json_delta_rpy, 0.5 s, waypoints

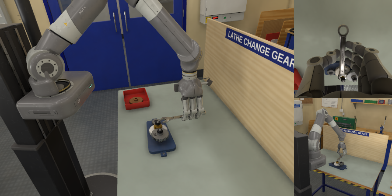R 598 99 87, 1 -8 -100, 29 -95 7, 12, tips 0 -20 175, 30 14 178, 0 15 177, -30 16 177. Base. Camera 544 -642 619, -15 85 -51, 99 12 -9

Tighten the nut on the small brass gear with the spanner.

{"arm": {"position": {"x": -9.6, "y": -6.6, "z": -0.2}, "rotation": {"roll": 0.0, "pitch": 0.0, "yaw": -1.3}, "grip": 0.00, "thumb": {"thumb_x": 0.0, "thumb_y": 18.3, "thumb_z": -7.9}, "index": {"index_x": 0.0, "index_y": -9.9, "index_z": -4.5}, "middle": {"middle_x": 0.0, "middle_y": -10.5, "middle_z": -3.8}, "ring": {"ring_x": 0.0, "ring_y": -10.2, "ring_z": -3.7}}}
